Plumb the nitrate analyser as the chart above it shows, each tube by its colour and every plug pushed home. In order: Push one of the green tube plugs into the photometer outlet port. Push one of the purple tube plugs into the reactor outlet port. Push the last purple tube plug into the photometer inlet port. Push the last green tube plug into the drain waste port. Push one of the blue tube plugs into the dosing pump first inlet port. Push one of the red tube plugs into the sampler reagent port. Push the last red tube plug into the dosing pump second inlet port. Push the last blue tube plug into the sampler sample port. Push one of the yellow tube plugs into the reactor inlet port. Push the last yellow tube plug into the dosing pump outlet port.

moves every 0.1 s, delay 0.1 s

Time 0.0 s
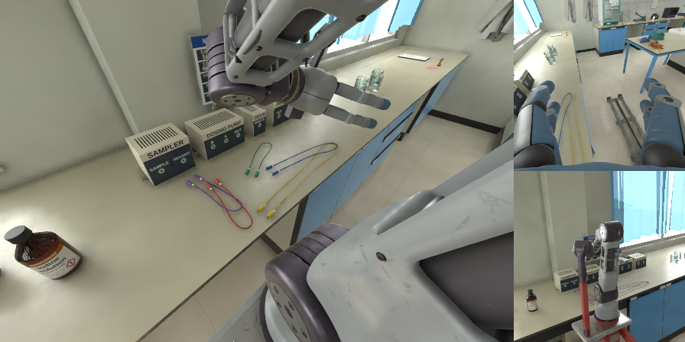C542 R546539348583533545547504412126t518426647i518574647m482574647r482426647e538472251 E457542

hold
B500496500
B500486500
B500472500
B500458499
B500448499
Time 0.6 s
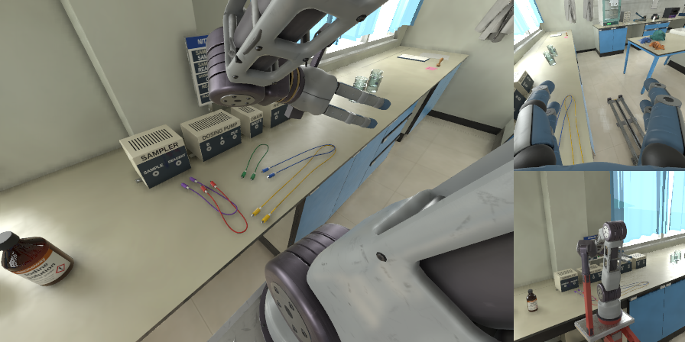C542 R546539348583533545547504412126t518426647i518574647m482574647r482426647e538472251 E457542

B501441499
B501437500
B500436500
B500440499
B501447499
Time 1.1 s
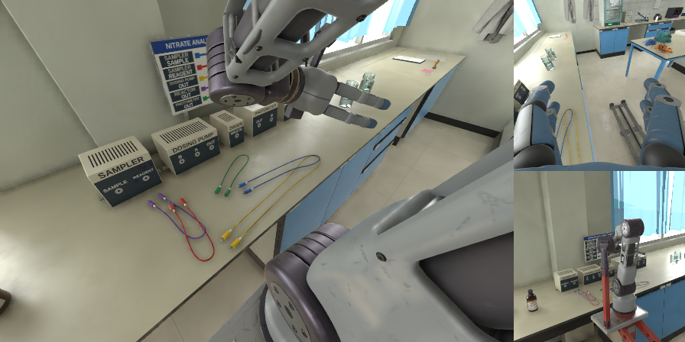C542 R546539348583533545547504412126t518426647i518574647m482574647r482426647e538472251 E457542

B501456499
B500468500
B500482500
hold
hold
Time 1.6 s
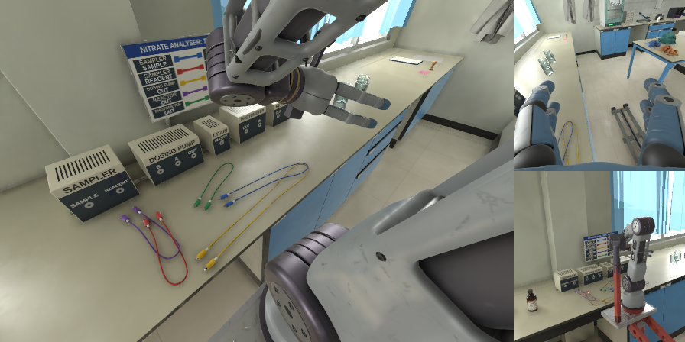C542 R546539348583533545547504412126t518426647i518574647m482574647r482426647e538472251 E457542

hold
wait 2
E501500
E516503
E545509
E578515
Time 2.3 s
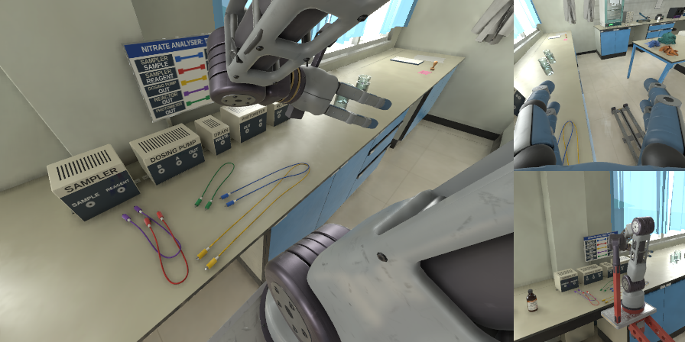C542 R550539347584533543544504410126t518426647i518574647m482574647r482426647e539472250 E459543

E602519
E608520
E594518
E562512
hold
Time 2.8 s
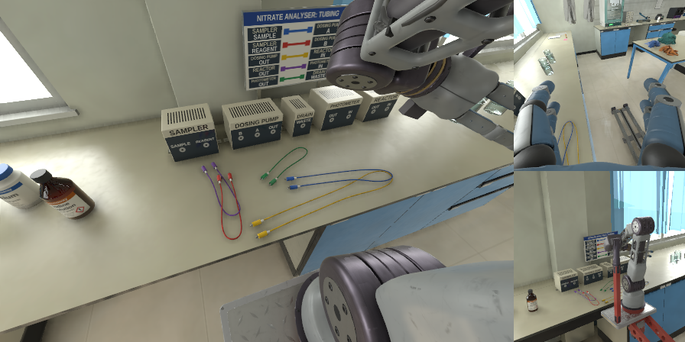C548 R600537310594533498496504400126t518426647i518574647m482574647r482426647e544470230 E487548

hold
hold
hold
hold
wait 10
R499502502504501501500t500501500i500499500m500499500r500501500
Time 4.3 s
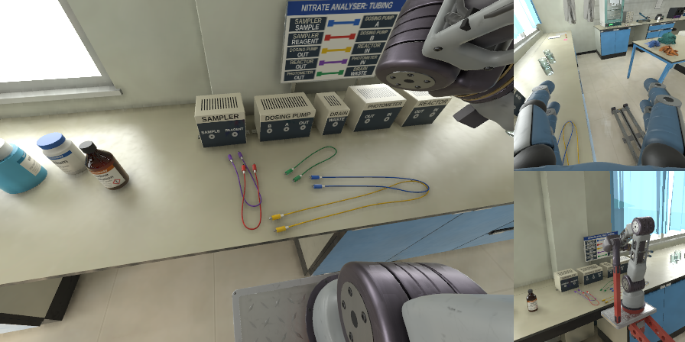C549 R605537303594533491489504401126t518426647i518574647m482574647r482426647e544470227 E491549

R497505505508502502500t500505500i500495500m500495500r500505500
R496509508513504503500t500508500i500492500m500492500r500508500
R495511510517505504500t500510500i500491500m500491500r500509500
R492514512522507506500t500510500i500490500m500490500r500510500
R490516514525509507500t500508500i500490500m500490500r500510500
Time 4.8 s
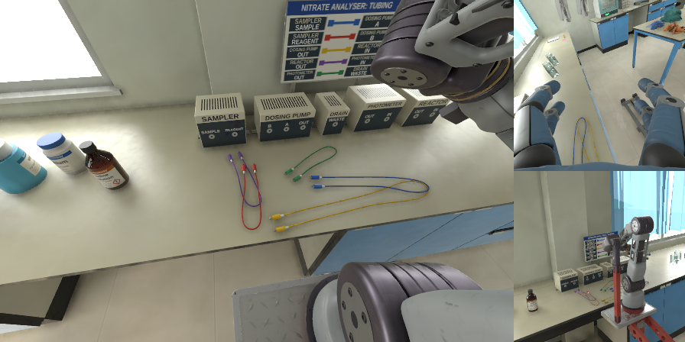C549 R603542308591541493480529406108t518438647i518562647m482562647r482438647e544469231 E491549

R489517515526510507500t500506500i500489500m500489500r500511500
R489517515526511507500t500505500i500489500m500489500r500511500
R489516515526512508500t500506500i500489500m500489500r500511500
R488516515526513508500t500507499i500489496m500489496r500511496
R487516515525513508500t500507500i500489492m500489492r500511492
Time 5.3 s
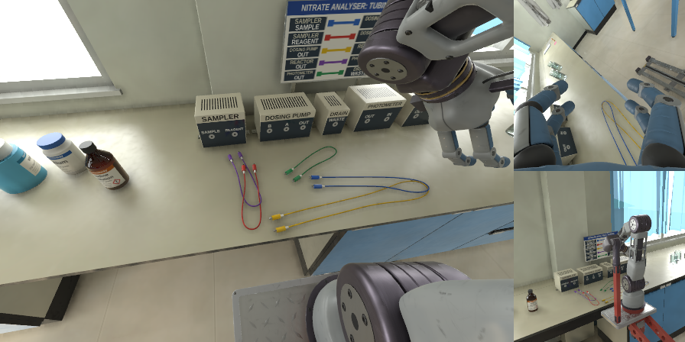C549 R596551316584554498457564436080t518449647i518545646m482545646r482455646e545467238 E491549

R487516515525514508500t500508499i500490488m500490488r500510488
R486515514524515509500t500509495i500490487m500490487r500510487
R486515514524516509500t500509491i500490491m500490491r500509491
R485515514523516509500t500509489i500490496m500490496r500510496
R485515515522517509500t500509489i500494499m500494499r500509499
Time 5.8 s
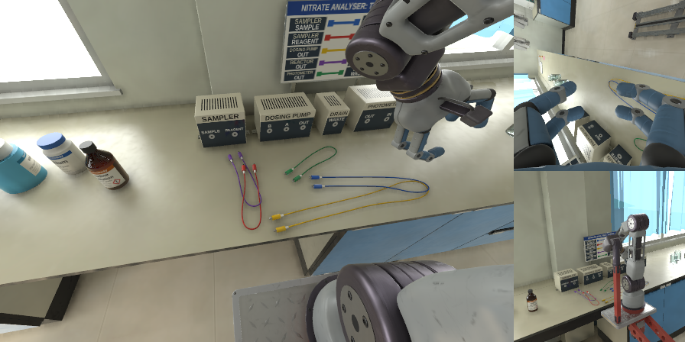C549 R589559324575566503435574482048t518463638i518528631m482528631r482472631e545467244 E491549

R485514514522518509500t500509493i500495500m500495500r500505500
R485514514522518509500t500508496i500496500m500496500r500504500
R484513514521518510500t500507499
R483513514520519510500t500506500
R483512514519520510500
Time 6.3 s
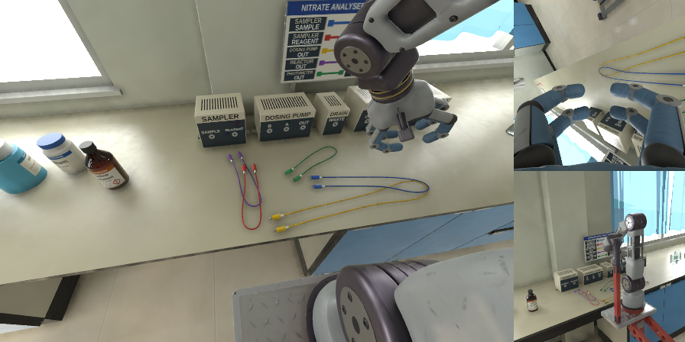C549 R580567332564576507426559533030t518476631i518522631m482522631r482479631e545466250 E491549

R483512514519521510500t500505499i500495498m500495498r500505498
R483512514519521510500t500500499i500499500m500499500r500501500
R483512513518521510500t500501499i500497499m500497499r500502499
R483511513517522511500t500499501i500502501m500502501r500498501
R483510514517522511500t500500501
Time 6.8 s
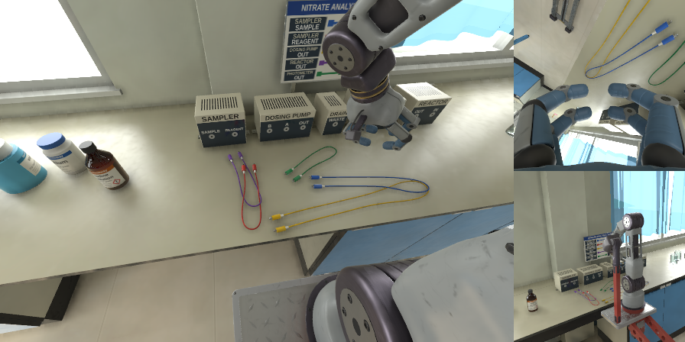C549 R571573339553584511440528575024t518479630i518519630m482519630r482481630e544466256 E491549

R482511514516522511500
R482510513515523511500
R482510514515523511500r500499500
R482509514514523511500
R482509513513524511500
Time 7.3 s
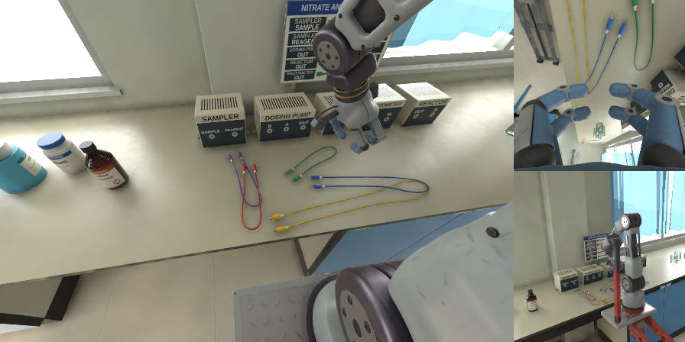C549 R561579347541590516474495597026t518479631i518521631m482521631r482479631e544466262 E491549

R482509513513524511500
R482508513513524511500
R483507513512525512500
R484508511510526511500
R485508508508526510500
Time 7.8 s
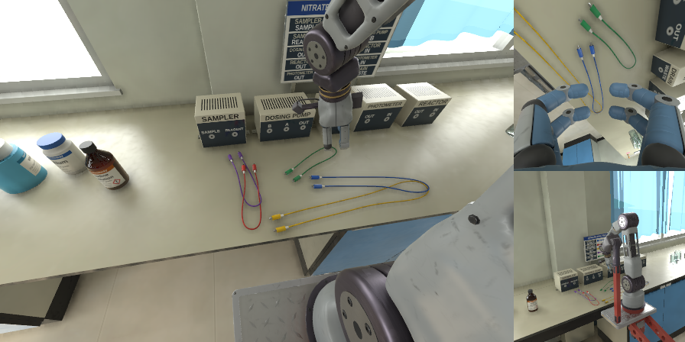C549 R551583354531593519523473594026t518479631i518521631m482521631r482479631e542467268 E491549

R486508505507526509500
R488508504506527509500
R488507503505528509500
R488507503505528509500
R487507503504528508500
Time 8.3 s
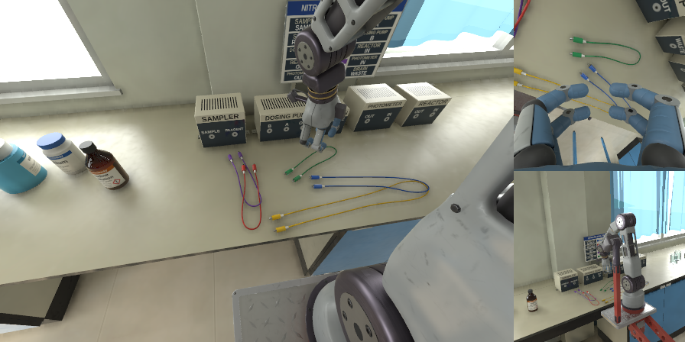C549 R544587356524596516569472567026t518479631i518521631m482521631r482479631e541468274 E491549

R487508503504528507500
R487509503504528507500
R487509503503529507500
R487511503503529507500
R487513502503529507500
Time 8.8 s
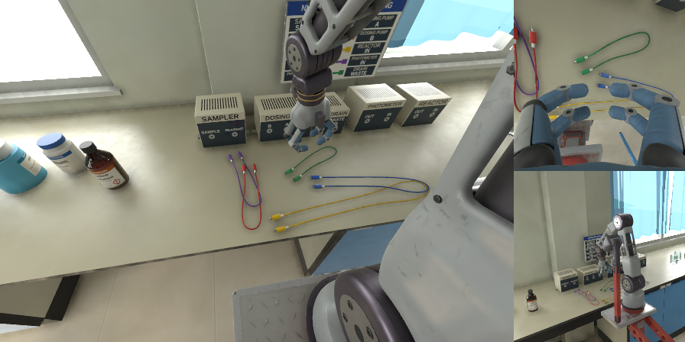C549 R537592358518598511596480521026t518479631i518521631m482521631r482479631e539470281 E491549

R487514502503529507500
R487516503502528506500
R487517503501528506500
R486518502501529506500
R487520502501529505500
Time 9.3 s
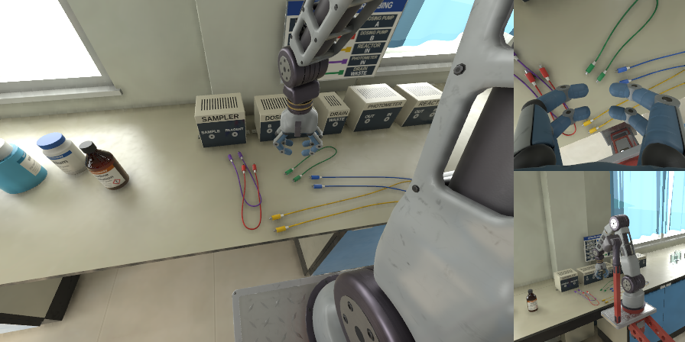C549 R530601359511599507595492469026t518479631i518521631m482521631r482479631e537472289 E491549

R487521502501529505500
R488520502500526505500
R489518502500523504500
R491517502500519503500
R493514500500516502500
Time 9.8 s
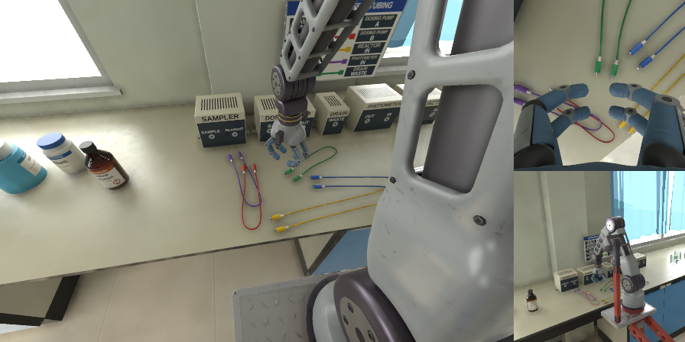C549 R524611360505600504572499431026t518479631i518521631m482521631r482479631e534477299 E491549

R495510500500512502500
R496508500500508501500
hold
R499501500500501500500
hold
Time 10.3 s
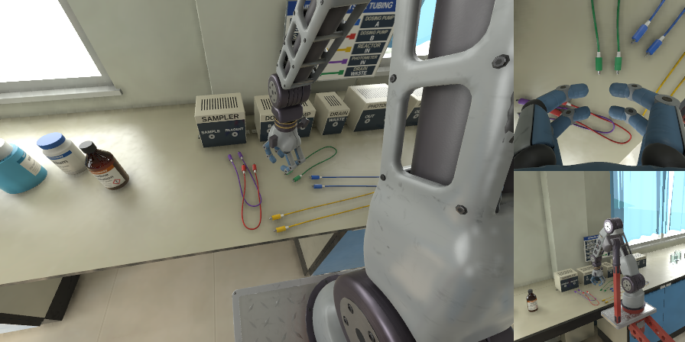C549 R522614360504600503563500422026t518479631i518521631m482521631r482479631e533478302 E491549

hold
R506506505498500499500t500504500i500497500m500497500r500503500
R512512510496500498500t500505498i500493497m500493497r500508497
R516517513496500497500t500501500i500499500m500499500r500501500
R517517514496501496500t500501499i500496499m500496499r500503499
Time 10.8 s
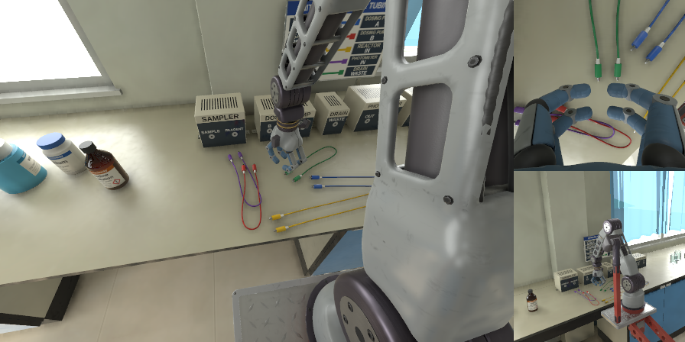C549 R526618363507600499562495422018t518482630i518517629m482517629r482483629e533482308 E491549

R518519515496501496500t500507497i500488495m500488495r500511495
R517519514496500497500t500499500i500499500m500499500r500501500
R514519512496500497500t500498501i500504502m500504502r500496502
R510518509496500496500t500496502
R506516505t500499501
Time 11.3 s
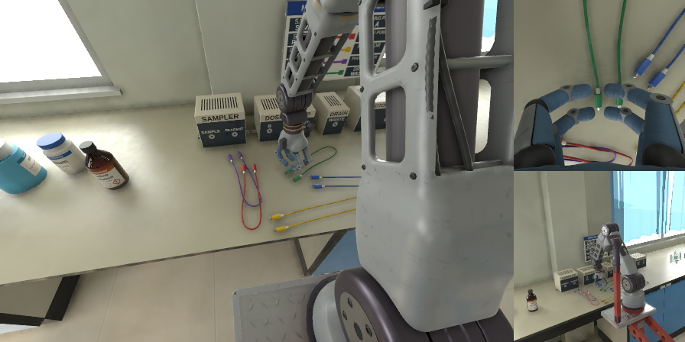C549 R534628370513599491561485422018t518482630i518516630m482516630r482483630e534491321 E491549

R503515502
R501513501
R501511500
R500506500
hold
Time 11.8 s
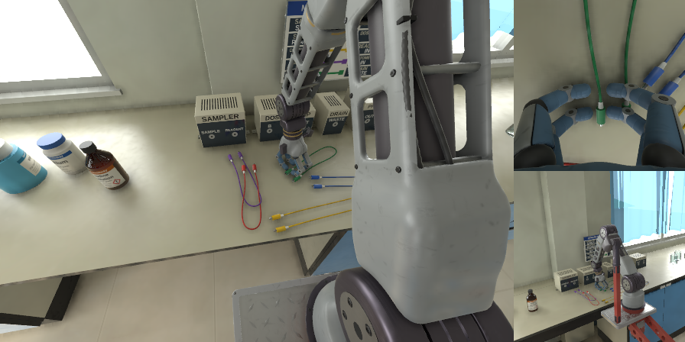C549 R535634371513599491561484422019t518482630i518517630m482517630r482483629e534494325 E491549

R500503499r500499502
Rr500498503
Rt500503500i500499500m500499500r500499502
Rt500505501i500495500m500495500r500503502
hold
Rt500504500i500495500m500496500
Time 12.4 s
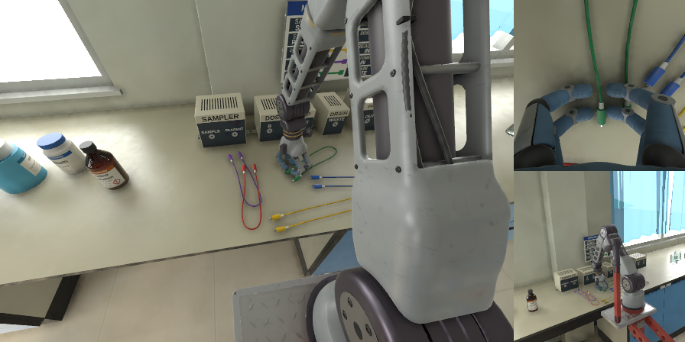C549 R535634371513599491561484422013t518486631i518515630m482515630r482485629e534494325 E491549

Rt500503500i500495500r500503501
Rt500503500i500495500m500501500r500498501
R501503499500500500500t500503500i500495500
Rt500504500i500495500
Rt500504500i500495500
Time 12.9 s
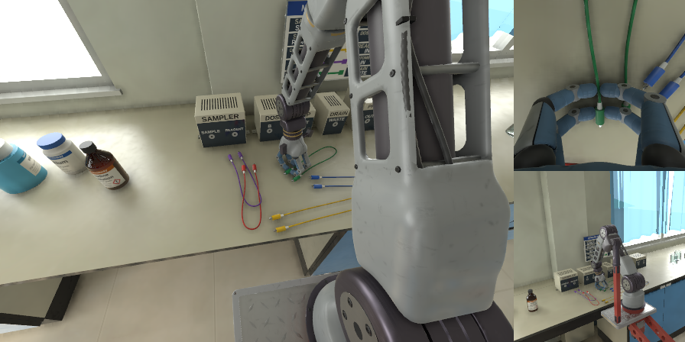C549 R535634371513599490561484422002t518490631i518508631m482514630r482486629e534494326 E491549

Rt500504500i500495500m500501501
Rt500500499i500498499m500500501r500499501
Rt500510492i500484488m500485492r500514493
Rt500519484i500472475m500472480r500527482
Rt500525477i500466464m500467470r500533471
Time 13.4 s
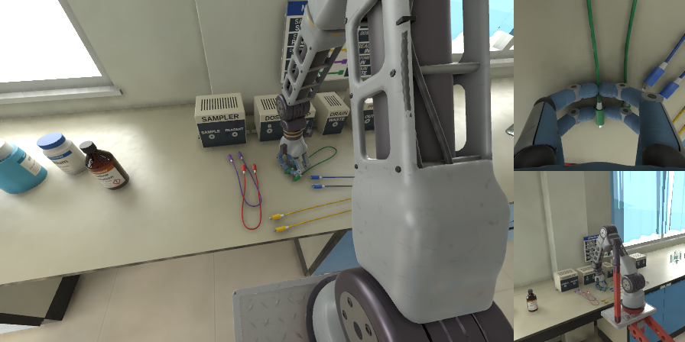C549 R535634371513599490561484422000t518492630i518506630m482512629r482488628e534494325 E491549

R500502499t500523479i500467466m500468472r500532472
Rt500522481i500468469r500532473
hold
hold
Rt500523479i500467467r500533473
Rm500468473
hold
hold
Rm500468472
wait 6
R500499499
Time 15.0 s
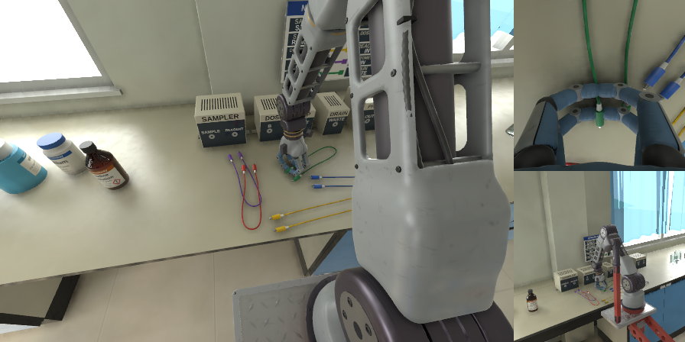C549 R535634371513599491561485422000t519494630i518504629m482511628r482488628e534494325 E491549

R500494499
R500488500502500501500
R500481500505500503500
R500472500506500504500
R500467500505500505500
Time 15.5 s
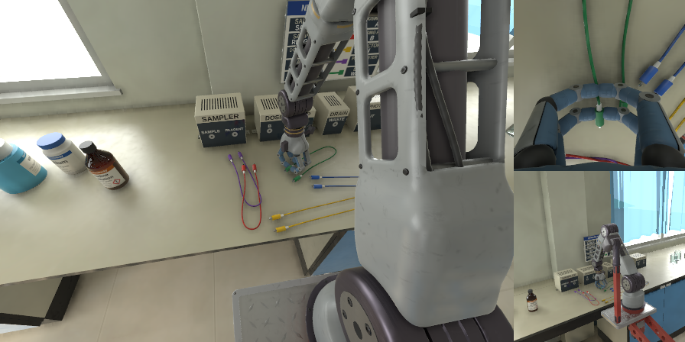C549 R535628371510599495561490422000t519494630i518504629m482511628r482488628e536488318 E491549

R500468500505500505500
R500474500505500504500
R500485500
R500495500501500501500
R500500500
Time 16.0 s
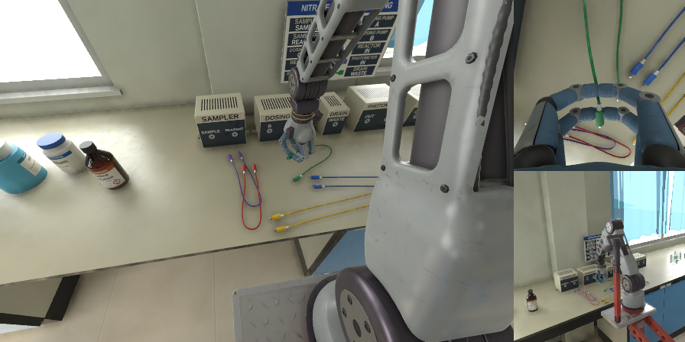C549 R535615371504600503562500421000t519494630i518504629m482511628r482488628e538481309 E491549

hold
hold
hold
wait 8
R504497502500494500500
R510493503500487501500
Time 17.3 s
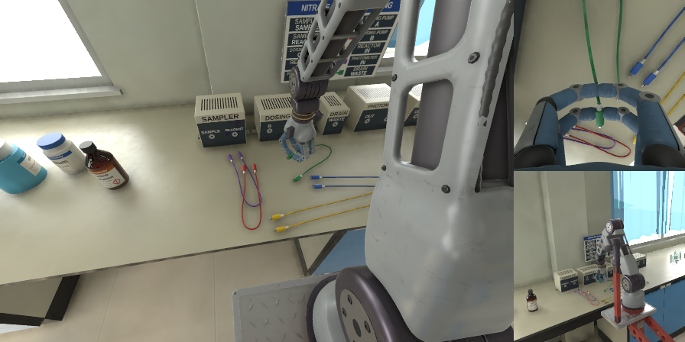C549 R535615371504600503562500422000t519494630i518504629m482511628r482488628e539481308 E491549

R515490504500480501500
R519489506500475501500
R521489507500471500500
R522490507500470500500
R522492507500470500500
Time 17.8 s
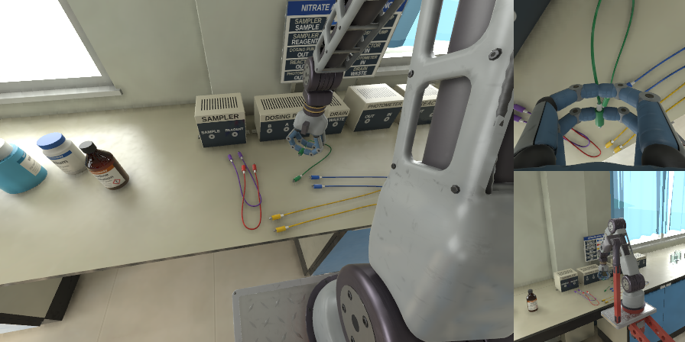C549 R544610374502600504589500455000t519494629i518504629m482511628r482488628e544480306 E491549

R522494507500470501500
R522495507501469501500
R523496506501469500500
R522498506500469500500
R522499507500469500500
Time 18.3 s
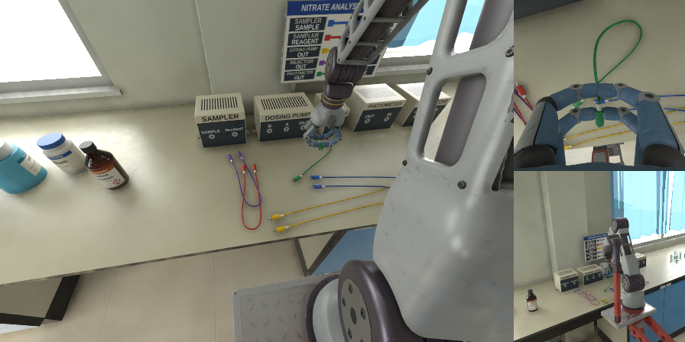C549 R556607377499600505600500508000t519494629i518504629m482511628r482488628e550480307 E491549

R522500507500470500500
R522501507500470500500
R522502507500469501500
R523502507500469501500
R522502507500469500500
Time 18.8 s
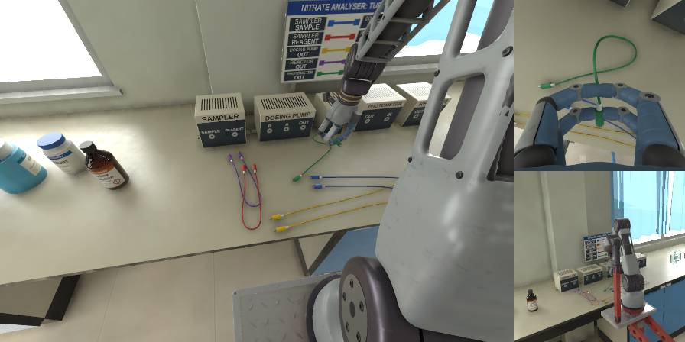C549 R568607380497600504580501560000t519494629i518504629m482511628r482488628e556483310 E491549

R522502507500469500500
R522502507500470501500
R522503507500470501500
R522503507501469500500
R522503507501469500500
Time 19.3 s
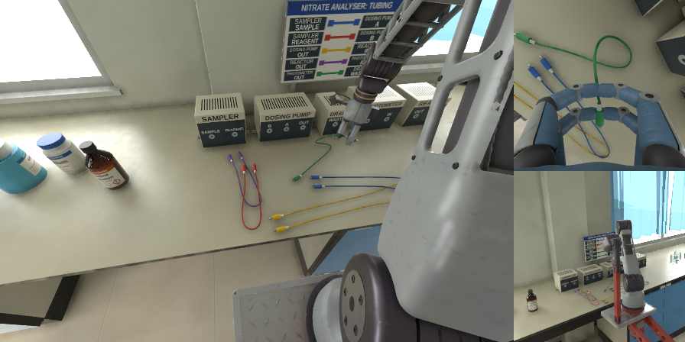C549 R580608384495600501536501593000t519494629i518505630m482511628r482488628e562487314 E491549

R522502507500470500500
R522502507500470500500
R522502507500469500500
R522502507501469500500
R522503507500470501500
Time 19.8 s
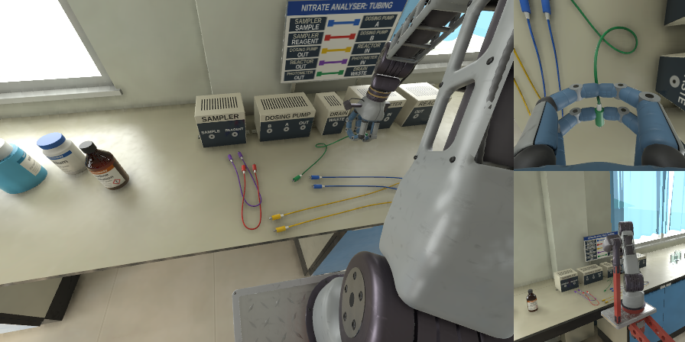C549 R591610387495600499481501598000t519494629i518505630m482511628r482488628e568491319 E491549

R522502507500470501500
R522503507500469500500
R522502507501469500500
R522502507500470500500
R522502507500470500500
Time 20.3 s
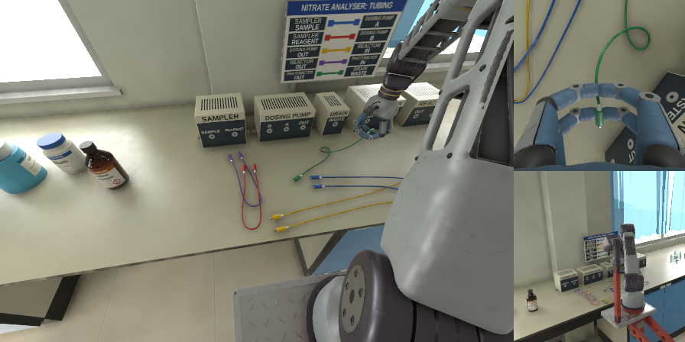C549 R603611391496600496432500573000t519494629i518505630m482511628r482488628e574496322 E491549

R522503507501470500500
R522503507501470500500
R522503508500469500500
R521504510500469500500
R520507513500470500500
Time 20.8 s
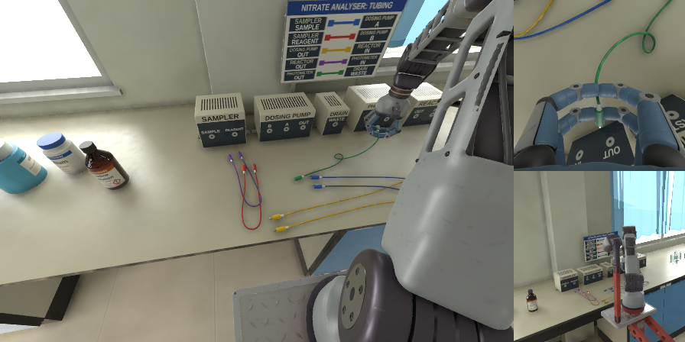C549 R615612395499600495403500526000t519494629i518505630m482511628r482488628e580503326 E491549

R518511518501472500500
R513517522500477500500
R508519525500484500500
R502519524500492500500
R499515519
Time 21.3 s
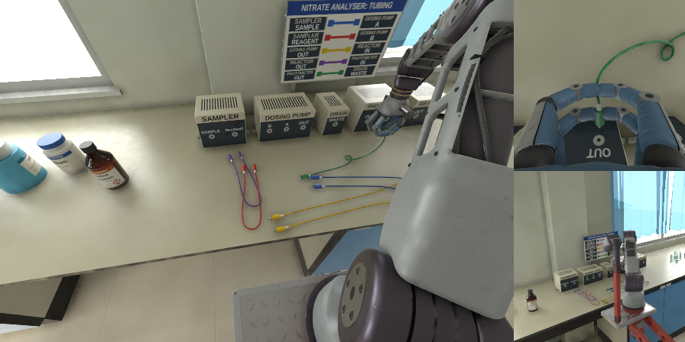C549 R622619405501600495401500485000t519494629i518505630m482511628r482488628e584515335 E491549

R498509510
R499503503501500500500
hold
hold
R500500500
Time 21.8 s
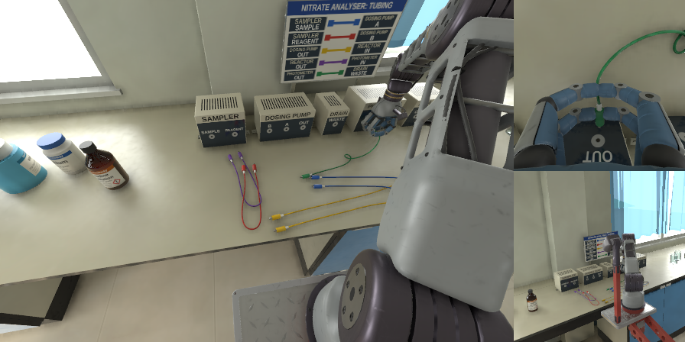C549 R622623409501600496401500485000t519494630i518505630m482511628r482488628e584518337 E491549

hold
hold
Rt499523480
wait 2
Ri500466465
Rt499524478
hold
R500499503501500500500
R501498507503500501500t501524479
R501498509504500501500
R501499509
R499500507
